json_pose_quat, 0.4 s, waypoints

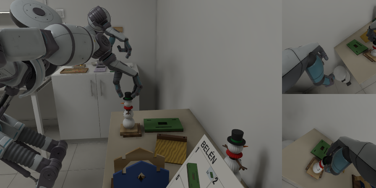R 605 -282 198, 0 -1 -100, 100 0 0, 36, tips 22 30 153, 34 86 154, 9 86 154. L 587 23 323, 0 1 -100, -99 12 0, 41, tips 22 -16 147, 22 -101 148, 9 -54 93. Base. Camera 549 -1213 522, 12 94 -33, 99 -13 -1
{"right": {"position": [0.605, -0.282, 0.198], "rotation": [0.005, 0.708, 0.706, -0.004], "gripper": 0.036, "thumb": [0.022, 0.030, 0.153], "index": [0.034, 0.086, 0.154], "middle": [0.009, 0.086, 0.154]}, "left": {"position": [0.587, 0.023, 0.323], "rotation": [0.003, -0.664, 0.748, 0.001], "gripper": 0.041, "thumb": [0.022, -0.016, 0.147], "index": [0.022, -0.101, 0.148], "middle": [0.009, -0.054, 0.093]}, "base": [0.000, 0.000, 0.000]}

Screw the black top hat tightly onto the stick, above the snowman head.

{"right": {"position": [0.606, -0.282, 0.198], "rotation": [0.002, 0.458, 0.889, 0.001], "gripper": 0.037, "thumb": [0.022, 0.029, 0.153]}, "left": {"thumb": [0.022, -0.015, 0.147]}}
